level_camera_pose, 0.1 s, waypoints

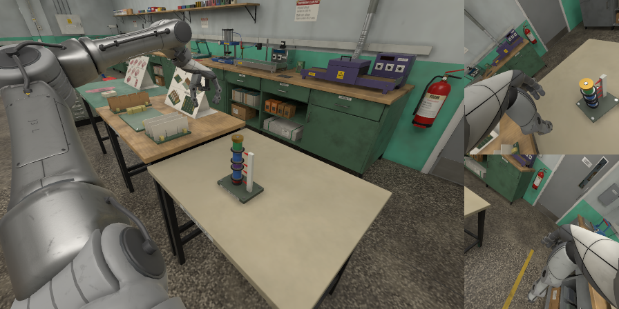R 599 202 21, 0 100 0, 75 0 66, 104, tips 9 -10 133, 25 112 135, 7 113 135, -11 113 131. L -93 232 730, 1 100 0, -83 0 -56, 59, tips 12 -13 134, 26 -89 136, 7 -88 135, -11 -43 71. Base. Head 49 32. Camera 1310, 0 53 85, 100 0 0
R650551255500600500575500566104t500500500i500500500m500500500r500500500 L477558433501600500417500444059t500500500i500500500m500500500r500500500 B500500500 E500500

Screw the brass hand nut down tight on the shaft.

done
